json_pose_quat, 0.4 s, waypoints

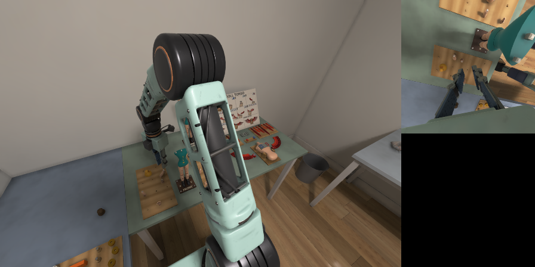R 495 82 196, -2 0 -100, -85 -53 2, 25. Base. Camera -3 100 766, 70 -32 -64, -41 -91 0
{"arm": {"position": [0.495, 0.082, 0.196], "rotation": [0.004, 0.874, -0.486, -0.011], "gripper": 0.025}, "base": [0.000, 0.000, 0.000]}

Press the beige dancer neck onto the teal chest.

{"arm": {"position": [0.517, 0.101, 0.085], "rotation": [0.002, 0.940, -0.342, -0.009]}}
